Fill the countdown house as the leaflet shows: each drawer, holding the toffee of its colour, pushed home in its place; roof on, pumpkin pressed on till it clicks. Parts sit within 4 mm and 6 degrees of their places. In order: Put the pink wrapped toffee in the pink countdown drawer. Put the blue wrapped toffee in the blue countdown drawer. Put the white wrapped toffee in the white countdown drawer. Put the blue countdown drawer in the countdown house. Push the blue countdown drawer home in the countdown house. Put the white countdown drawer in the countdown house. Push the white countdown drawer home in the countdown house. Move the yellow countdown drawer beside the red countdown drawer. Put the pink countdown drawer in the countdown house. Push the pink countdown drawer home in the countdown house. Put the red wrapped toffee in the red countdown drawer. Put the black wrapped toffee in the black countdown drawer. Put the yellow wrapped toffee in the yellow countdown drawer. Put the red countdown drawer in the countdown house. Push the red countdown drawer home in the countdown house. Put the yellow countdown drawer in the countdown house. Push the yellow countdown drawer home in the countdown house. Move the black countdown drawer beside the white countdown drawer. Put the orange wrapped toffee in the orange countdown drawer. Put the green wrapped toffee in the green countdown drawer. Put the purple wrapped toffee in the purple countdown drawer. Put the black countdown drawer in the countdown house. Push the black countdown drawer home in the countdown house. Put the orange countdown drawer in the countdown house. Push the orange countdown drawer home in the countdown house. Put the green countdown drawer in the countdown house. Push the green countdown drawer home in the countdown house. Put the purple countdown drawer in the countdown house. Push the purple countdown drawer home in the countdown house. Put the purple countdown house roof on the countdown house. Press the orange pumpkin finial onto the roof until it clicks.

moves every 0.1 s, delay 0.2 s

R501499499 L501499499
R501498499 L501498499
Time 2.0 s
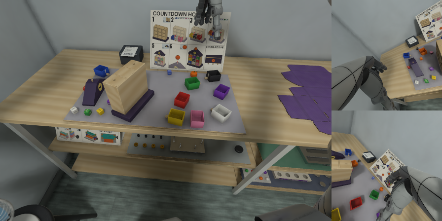C547 R532543374500600500479500598104t509490633i525612635m507613635r489613631e612532328 L388537339500600500521500402104t509510633i525388635m506387635r489387631e351538254 E488547

R500495499e499496501 L500495499e500497502
R500490499e499492501 L500490499e500492502
R500485498e499487501 L501486498e500487502
R501482498e499484501 L501482498e500484502
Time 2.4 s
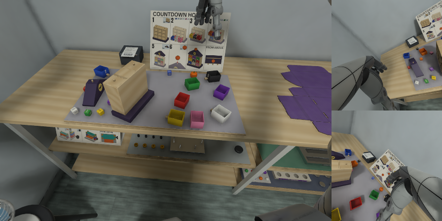C547 R532543374500600500479500598104t509490633i525612635m507613635r489613631e612533328 L388537339500600500521500402104t509510633i525388635m506387635r489387631e351539254 E488547

R501478499e499480501 L501478499e501480502
R501475499e498479501 L501475499e501479504
R500474499e497478502 L500474499e501479504
R500476499e498479501 L500475499e501479503
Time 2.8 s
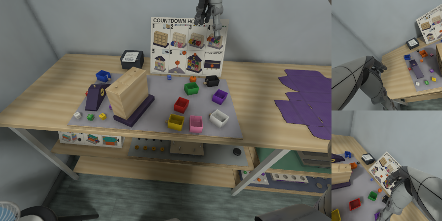C547 R532543374500600500479500598104t509490633i525612635m507613635r489613631e612532328 L388537339500600500521500402104t509510633i525388635m506387635r489387631e351538254 E488547

R501480499e499482501 L501479499e501482503
R501481499e499483501 L501480498e501483503
R501481499e499483501 L501481499e500483502
R501481498e499483501 L501481499e500483502
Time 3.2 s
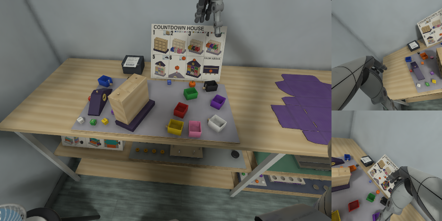C547 R532541374500600500479500598104t509490633i525612635m507613635r489613631e612532329 L388535339500600500521500402104t509510633i525388635m506387635r489387631e351538255 E488547

R500481498e499482501 L501481499e500483502
R500480499e499481501 L500480498e501482503
R501479499e499482501 L500479499e501482503
R501482499e499484501 L501481499e500483502
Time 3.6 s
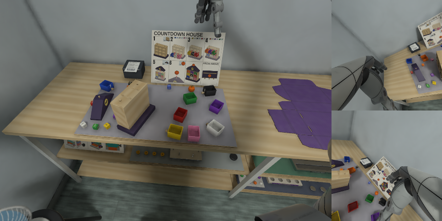C547 R532541374500600500479500598104t509490633i525612635m507613635r489613631e612532328 L388536339500600500521500402104t509510633i525388635m506387635r489387631e351538255 E488547

R501483499e499484501 L501482499e500483502
R501481499e499483501 L501481499e500483502
R501480499e499482501 L501481498e500483502
R500479498e499481501 L501479498e500482502
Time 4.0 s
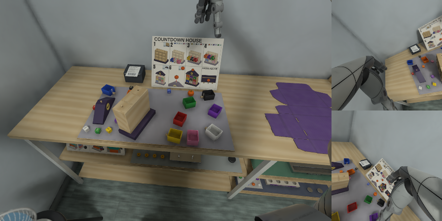C547 R532541374500600500479500598104t509490633i525612635m507613635r489613631e612531328 L388536339500600500521500402104t509510633i525388635m506387635r489387631e351537255 E488547

R500478498e498481501 L500478499e500481504
R501480499e499481501 L500479499e501481503
R501481499e499482501 L501480499e500482502
R501480499e499482501 L501480498e500481502
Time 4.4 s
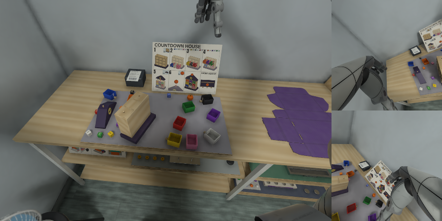C547 R532541374500600500479500598104t509490633i525612635m507613635r489613631e612532328 L388536339500600500521500402104t509510633i525388635m506387635r489387631e351538255 E488547

R501479499e499480501 L501479498e500481502
R500477498e498479501 L501477499e501479503
R500479498e498482501 L501479499e501482503
R501484499e499486501 L500484498e500486503
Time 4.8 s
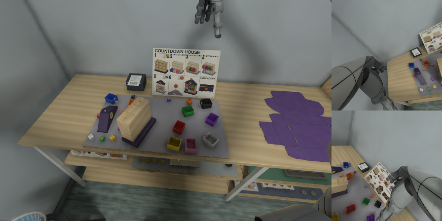C547 R532542374500600500479500598104t509490633i525612635m507613635r489613631e612533328 L388536339500600500521500402104t509510633i525388635m506387635r489387631e351538255 E488547

R501482499e499484501 L500482499e500484503
R501480499e499482501 L501480499e501482503
R501482498e499483501 L501482498e500483502
R501487498e500486501 L501487498e499485500
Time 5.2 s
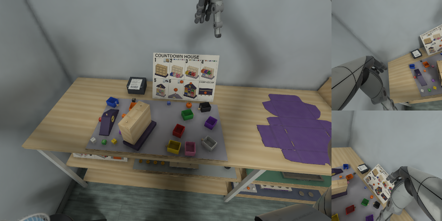C547 R532541374500600500479500598104t509490633i525612635m507613635r489613631e612532328 L388536339500600500521500402104t509510633i525388635m506387635r489387631e351538255 E488547

R500491499e500491501 L501491498e500490502
Le501496503
hold
hold
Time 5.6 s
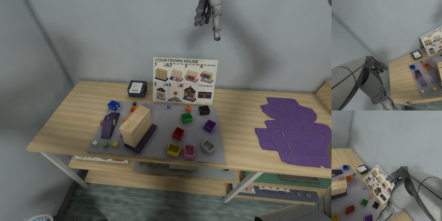C547 R532543374500600500479500598104t509490633i525612635m507613635r489613631e612532328 L388538339500600500521500402104t509510633i525388635m506387635r489387631e351538254 E488547

R501498498 L500498499
hold
L501498498
B502499495
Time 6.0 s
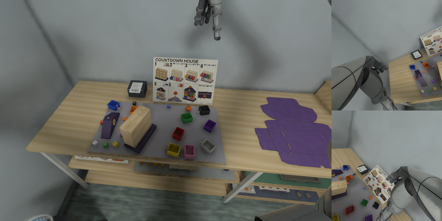C547 R532543374500600500479500598104t509490633i525612635m507613635r489613631e612532328 L388538339500600500521500402104t509510633i525388635m506387635r489387631e351538254 E488547

B505498485
B508497473
B512495462
B515493452
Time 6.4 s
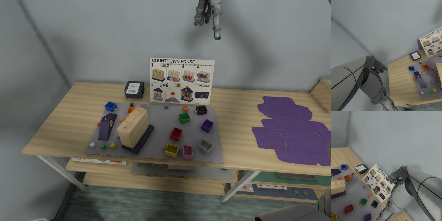C547 R532543374500600500479500598104t509490633i525612635m507613635r489613631e612532330 L388537339500600500521500402104t509510633i525388635m506387635r489387631e351538253 E488547

B517491443
B520490435
B522490430
B523489426
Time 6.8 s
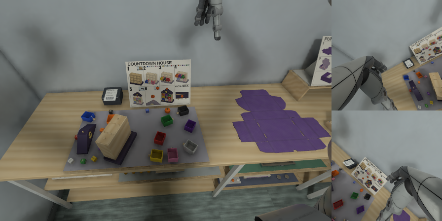C547 R532543374500600500479500598104t509490633i525612635m507613635r489613631e610532330 L388538339500600500521500402104t509510633i525388635m506387635r489387631e350538249 E488547

B523488424
B523488423
B523489424
B522489427
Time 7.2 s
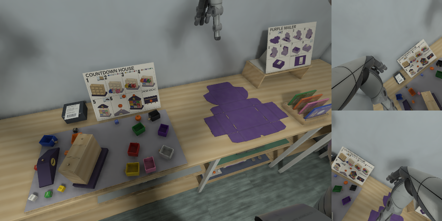C547 R532543374500600500479500598104t509490633i525612635m507613635r489613631e609532330 L388538339500600500521500402104t509510633i525388635m506387635r489387631e350538248 E488547

B521490433
B519491440
B516493448
B512494458
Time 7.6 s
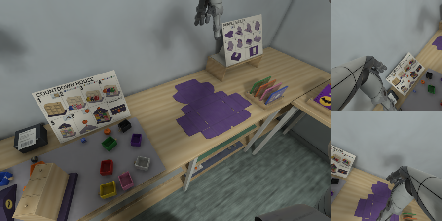C548 R532543374500600500479500598104t509490633i525612635m507613635r489613631e609532329 L388537339500600500521500402104t509510633i525388635m506387635r489387631e349537249 E488547

B510495468
B507497479
B503499491
hold
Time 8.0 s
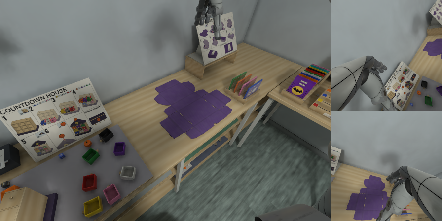C547 R532543374500600500479500598104t509490633i525612635m507613635r489613631e611532328 L388537339500600500521500402104t509510633i525388635m506387635r489387631e350537252 E488547

hold
hold
hold
hold
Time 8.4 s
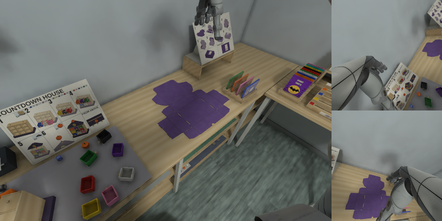C547 R532543374500600500479500598104t509490633i525612635m507613635r489613631e613532328 L388537339500600500521500402104t509510633i525388635m506387635r489387631e351538254 E488547

hold
hold
hold
E501500
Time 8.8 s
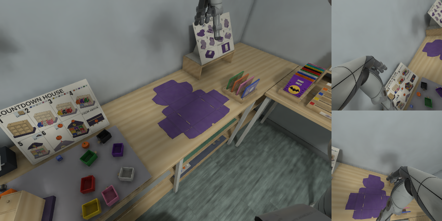C547 R532543374500600500479500598104t509490633i525612635m507613635r489613631e612532328 L388537339500600500521500402104t509510633i525388635m506387635r489387631e351538254 E488547

E514501
E540504
E574507
E605510
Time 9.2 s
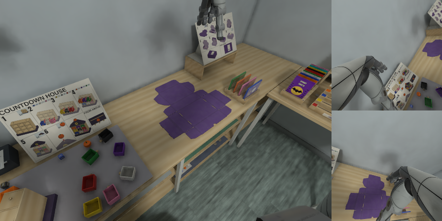C547 R534543374500600500481500598104t509490633i525612635m507613635r489613631e613532327 L389537341500600500519500402104t509510633i525388635m506387635r489387631e351538256 E489547

E629511
E642512
E641512
E627512
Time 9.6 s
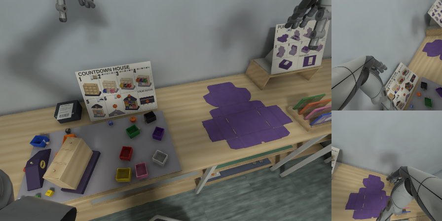C550 R596542343500600500527500596104t509490633i525612635m507613635r489613631e645531265 L452537380500600500473500404104t509510633i525388635m506387635r489387631e379537322 E516550

E602510
E567506
hold
hold
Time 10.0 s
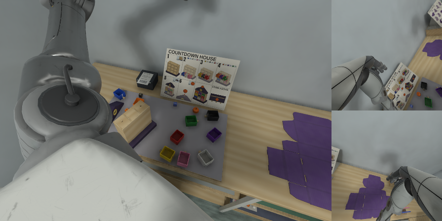C553 R640541280500600500573500569104t509490633i525612635m507613635r489613631e642530188 L534536385500600500427500431104t509510633i525388635m506387635r489387631e442536372 E546552

hold
hold
hold
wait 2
R498500500
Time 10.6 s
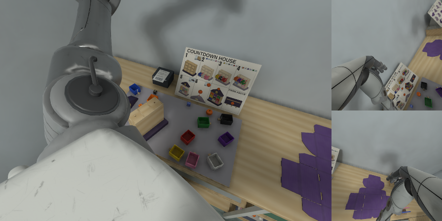C553 R643541269500600500578500563104t509490633i525612635m507613635r489613631e638530177 L546536382500600500422500437104t509510633i525388635m506387635r489387631e454536377 E551553

R495503503501500503500
R488507508504499507500e502507505
R481511515506499511500e502508506
R472515520507499516500e503512508
R463517524509500521500e503514512
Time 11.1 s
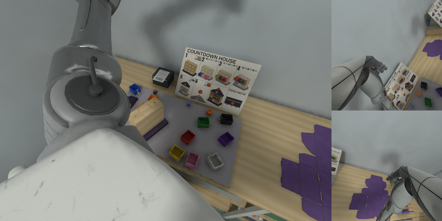C553 R641543271495600502577502563104t509490633i525612635m507613635r489613631e639532178 L546536382500600500422500437104t509510633i525388635m506387635r489387631e454536377 E551553

R455518527510501527500e504519512
R447517528510503534500e504524512
R441513528509505541500e503527513
R437506528506508548500e503531516
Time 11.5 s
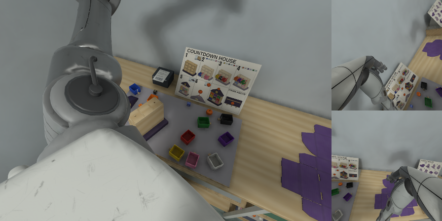C553 R624550283465593514574518564104t509490633i525612635m506613635r489613631e640537182 L546536382500600500422500437104t509510633i525388635m506387635r489387631e454536377 E551553

R438497527502511554500e501533518
R443489526498514561500e500537516 Le503501501
R452483526491516567500e498541514
R466480527484517572500e495546518
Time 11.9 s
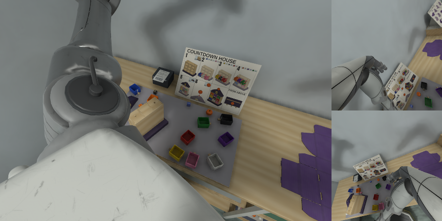C553 R595552296417548529555559559104t509490633i525612635m506613635r489613631e641549189 L546536382500600500422500437104t509510633i525388635m506387635r489387631e453536377 E551553

R483481530477517575500e493546515
R498490534469516579500e490548514
R508501538463513579500e487547518
R508510542461508574500e485542524
